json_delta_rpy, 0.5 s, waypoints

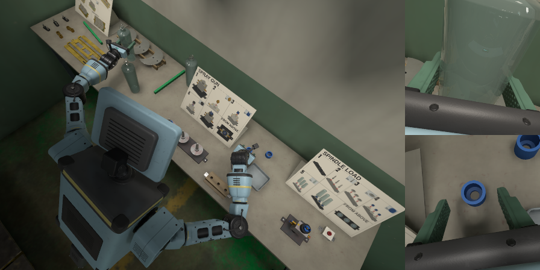R 705 -291 58, 67 -1 -74, -1 -100 0, 66. L 713 725 193, 97 26 -1, 26 -97 1, 73. Base. Camera 134 -333 1190, 37 24 -90, 66 -74 7

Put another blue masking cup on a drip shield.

{"right": {"position": {"x": 26.1, "y": -2.1, "z": -34.8}, "rotation": {"roll": 0.2, "pitch": -0.1, "yaw": 0.3}, "grip": 0.49}, "left": {"position": {"x": -0.4, "y": -0.4, "z": 1.6}, "rotation": {"roll": 0.0, "pitch": -0.1, "yaw": 0.0}, "grip": 0.57}, "base": {"forward": -0.3, "left": 0.1, "turn_left": 0.0}}
